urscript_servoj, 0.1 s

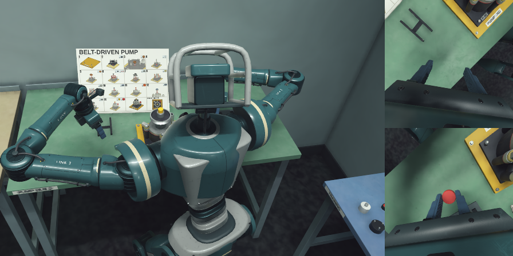R joints 99 75 -99 126 -75 88 -87, 317 -271 108, -17 14 -97, 67 74 -1, 31. L joints 96 61 -86 115 -77 84 -26, 418 208 162, 5 -25 -97, -98 -18 0, 75. Torso joints 350. Base. Camera -550 465 1082, 59 -44 -68, -54 -84 7
servoj([1.7318, 1.3037, -1.7271, 2.2060, -1.3126, 1.5401, -1.5142]) # right
rq_move(183) # right
servoj([1.6729, 1.0618, -1.4979, 1.9993, -1.3496, 1.4629, -0.4471]) # left
rq_move(81) # left
set_torso([0.350])
set_base([0.000, 0.000, 0.0000])

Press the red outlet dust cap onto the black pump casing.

servoj([1.7654, 1.0536, -1.7451, 2.0421, -1.2522, 1.5282, -1.5879]) # right
rq_move(207) # right
servoj([1.6735, 1.0622, -1.4971, 1.9985, -1.3476, 1.4634, -0.4480]) # left
set_base([0.000, 0.000, 0.0001])
